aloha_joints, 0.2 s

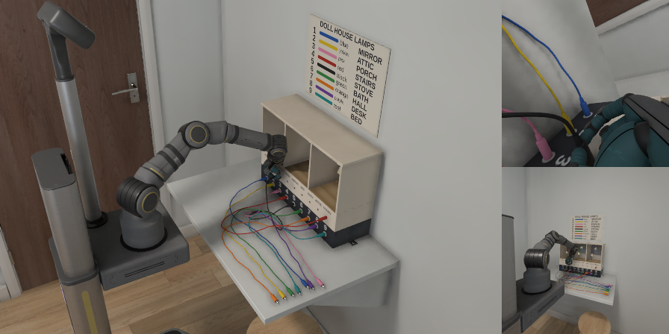R joints -25 59 -38 65 -110 -64 50, 621 119 99, 35 -13 -93, -10 98 -18, 1, tips 16 29 90, 17 48 92, 5 38 53. Torso joints 557. Base. Camera -234 -1272 1189, 40 74 -54, 88 -47 0
[-0.441, 1.028, -0.659, 1.126, -1.921, -1.120, 0.864, 0.01, 0.016, 0.029, 0.090, 0.017, 0.048, 0.092, 0.005, 0.038, 0.053, 0.557, 0.000, 0.000, 0.000]

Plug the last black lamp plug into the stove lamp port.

[-0.438, 1.033, -0.658, 1.117, -1.920, -1.120, 0.868, 0.00, 0.017, 0.046, 0.081, 0.019, 0.032, 0.081, 0.005, 0.038, 0.052, 0.557, 0.000, 0.000, 0.000]
